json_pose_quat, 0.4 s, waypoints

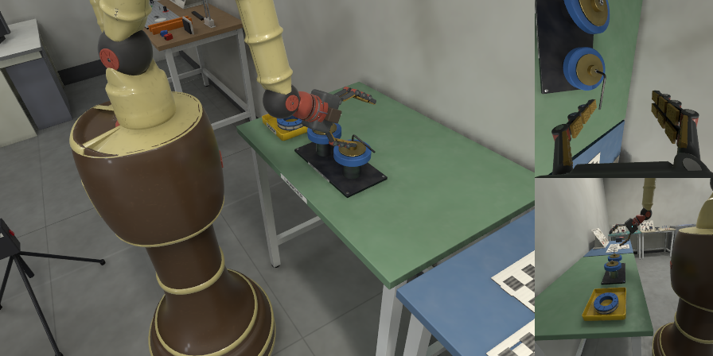R 583 -157 224, 79 28 -55, 46 31 83, 108. Base. Camera 220 -1014 782, 9 78 -62, 97 -20 -11
{"arm": {"position": [0.583, -0.157, 0.224], "rotation": [0.300, 0.455, 0.752, 0.370], "gripper": 0.108}, "base": [0.000, 0.000, 0.000]}

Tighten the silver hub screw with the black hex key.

{"arm": {"position": [0.588, -0.158, 0.218], "rotation": [0.303, 0.143, 0.924, 0.186]}}
